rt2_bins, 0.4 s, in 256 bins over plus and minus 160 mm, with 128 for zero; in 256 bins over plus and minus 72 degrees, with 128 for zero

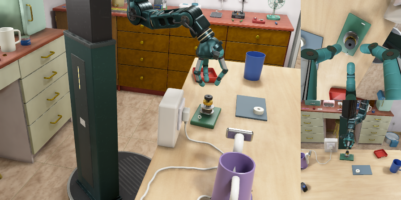R 144 -414 158, 0 -11 -99, -44 89 -9, 43, tips 0 -30 153, 26 15 152, -26 15 152. Base. Camera -716 -1134 638, 56 69 -46, 78 -62 2

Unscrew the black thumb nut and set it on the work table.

0 129 125 114 137 128 114 181 128 128 128 128 128 128 128 128 128 128 128 128
